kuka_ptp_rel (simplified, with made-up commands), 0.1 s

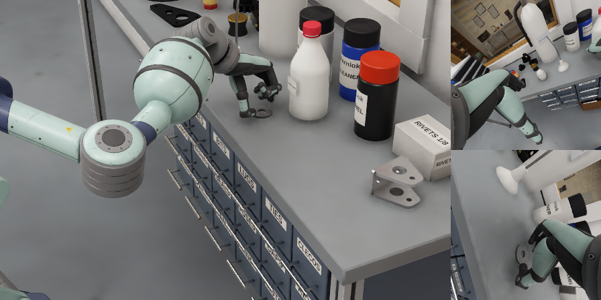R joints 54 64 -47 103 -138 73 -168, 601 -442 7, 10 -44 -89, 98 21 1, 30, tips 16 16 107, 16 78 108, 6 44 74, -10 40 66. L joints 119 8 -80 101 -97 100 -88, 446 -79 241, 0 0 -100, -100 0 0, 96, tips 15 12 123, 21 -106 124, 4 -106 125, -13 -107 122. Torso joints 327. Camera -269 -1334 763, 54 63 -56, 75 -66 -2

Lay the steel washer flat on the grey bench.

R: PTP_REL {A1 -0.19, A2 -0.01, A3 -0.08, A4 0.01, A5 -0.17, A6 -0.19, A7 0.15}
R: GRIP(30.4)
